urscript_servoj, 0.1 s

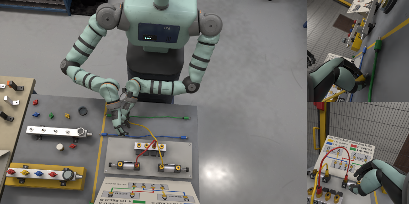R joints 38 44 -33 119 49 -79 103, 515 -111 1052, 25 53 -81, 97 -20 17, 21, tips 13 23 104, 18 56 106, 3 56 105. L joints 47 1 -79 86 10 -95 91, 410 -134 869, 46 14 -88, -80 50 -34, 11, tips 13 -26 104, 18 -50 105, 3 -50 105. Torso joints 321. Base. Camera 859 -43 2120, -42 4 -91, -5 100 6
servoj([0.6561, 0.7615, -0.5673, 2.0853, 0.8624, -1.3816, 1.8029]) # right
rq_move(188) # right
set_thumb([0.013, 0.023, 0.104]) # right
set_index([0.018, 0.056, 0.106]) # right
set_middle([0.003, 0.056, 0.105]) # right
servoj([0.8215, 0.0167, -1.3727, 1.4923, 0.1798, -1.6528, 1.5831]) # left
rq_move(220) # left
set_thumb([0.013, -0.026, 0.104]) # left
set_index([0.018, -0.050, 0.105]) # left
set_middle([0.003, -0.050, 0.105]) # left
set_torso([0.321])
set_base([0.000, 0.000, 0.0000])

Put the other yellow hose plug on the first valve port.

rq_move(189) # right
set_index([0.018, 0.057, 0.106]) # right
servoj([0.8213, 0.0166, -1.3720, 1.4936, 0.1802, -1.6540, 1.5826]) # left
rq_move(255) # left
set_thumb([0.015, -0.047, 0.096]) # left
set_index([0.017, -0.038, 0.100]) # left
set_middle([0.004, -0.044, 0.102]) # left
